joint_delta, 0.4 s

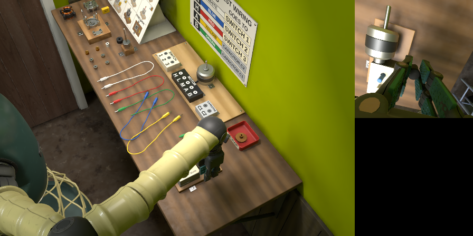R joints 142 44 38 99 -57 -77 24, 742 -331 91, 0 -1 -100, 19 -98 1, 17. Torso joints 402. Camera 473 -914 1246, 17 57 -80, 95 -31 -2

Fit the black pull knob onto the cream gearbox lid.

R537492515558523492555483
